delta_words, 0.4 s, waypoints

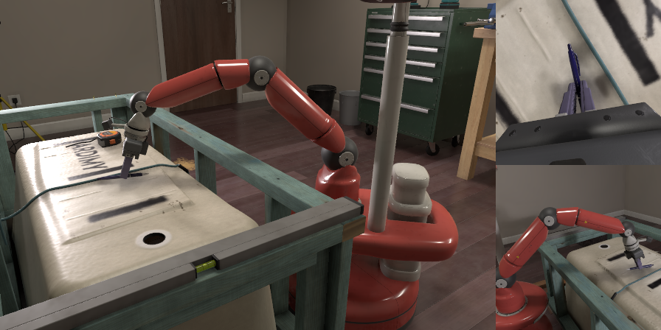R -384 483 1139, -34 94 -8, -24 0 97, 10. Camera 1036, -1 38 93, 100 1 0

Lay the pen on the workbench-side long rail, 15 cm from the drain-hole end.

R right 62 up 48 near 26 ccw 11 close 9
